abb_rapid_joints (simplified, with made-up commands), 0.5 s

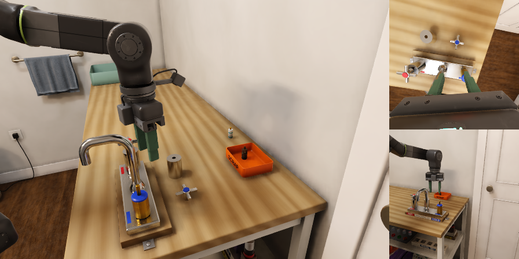R joints 52 38 63 0 79 153, 363 -487 988, 1 0 -100, -41 -91 0, 47. Torso joints 378. Camera 22 -834 1262, 76 49 -44, 52 -85 -5
MoveAbsJ [51.6,37.6,63.2,0.3,78.8,152.6], v10, fine, tool0;
g_MoveTo 47.2;
Set_torso [378.1];

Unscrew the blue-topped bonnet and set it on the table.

MoveAbsJ [57.1,36.6,67.9,0.0,75.3,150.2], v150, fine, tool0;
